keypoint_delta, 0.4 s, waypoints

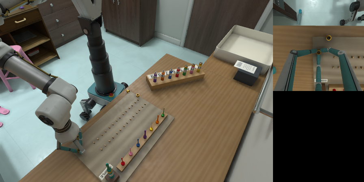R -262 703 296, 0 100 0, 93 0 36, 13, tips 0 -12 198, 11 7 199, -12 7 199. Base. Camera 724, -1 74 67, 100 1 0

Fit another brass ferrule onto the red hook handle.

R520470510512500505488500495t500513495i482489492m518490492 B500500500
